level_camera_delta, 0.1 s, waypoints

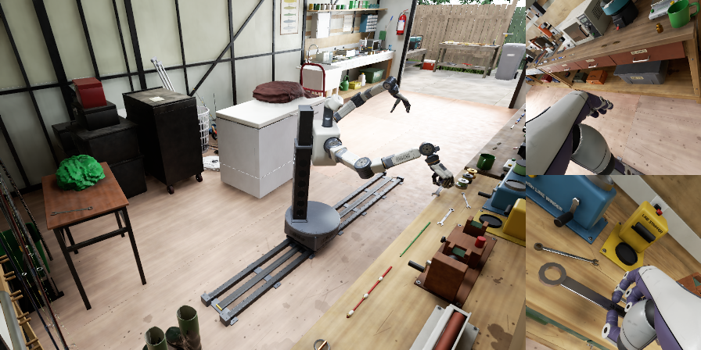R 911 831 1362, 3 100 -3, 69 -4 -72, 4, tips 18 35 106, 19 62 108, 6 45 63, -10 43 56, -22 42 51. L 968 665 2138, 0 100 0, -100 0 0, 96, tips 15 12 123, 21 -106 124, 4 -106 125, -13 -107 122, -28 -104 102. Base. Camera 1792, 0 48 88, 100 1 0

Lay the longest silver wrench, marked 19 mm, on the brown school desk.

R501500500500499500496t501509495i501491495m500499500r500499500l501500500 L500500500 B499498490
